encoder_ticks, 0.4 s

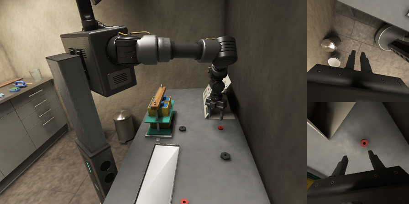R joints 82 41 -122 83 -53 -1 -49, 515 -383 886, -1 0 -100, 3 -100 0, 62. L joints 114 52 -125 100 -73 12 -94, 506 429 1117, 0 0 -100, -76 -65 0, 16. Torso joints 888. Base. Camera -334 -848 1486, 57 69 -44, 73 -68 -13
2980,2519,662,2992,1449,2033,1493,62,3350,2643,631,3184,1218,2185,976,16,888,0,0,2048

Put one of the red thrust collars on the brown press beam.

2945,2508,653,2889,1486,2070,1430,62,3350,2643,631,3184,1218,2185,976,16,888,0,0,2048
